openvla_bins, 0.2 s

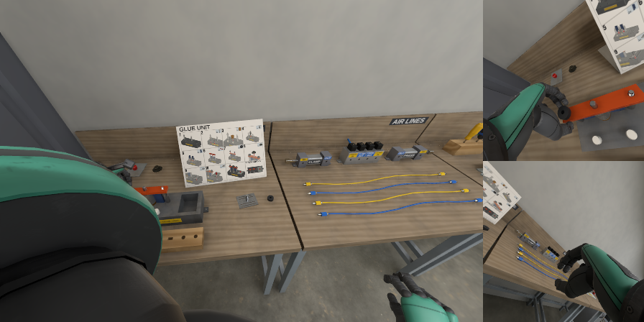R 345 295 401, 31 13 94, 11 -99 10, 19, tips 15 30 124, 24 64 125, 6 64 125, -10 40 66, -22 39 59. L -438 106 667, 1 77 64, 32 60 -73, 36, tips 15 -22 124, 24 -73 125, 6 -73 125, -10 -41 61, -22 -40 56. Base. Head 34 40. Camera 669, 0 -77 -64

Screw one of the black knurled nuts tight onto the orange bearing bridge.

128 128 128 128 128 128 52 128 128 128 128 128 128 128 128 128 128 128 128 128 128 128 128 128 128 128 63 73 91 128 128 128 128 128 128 128 129 129 128 128 131 127 128 129 128 128 128 128 128
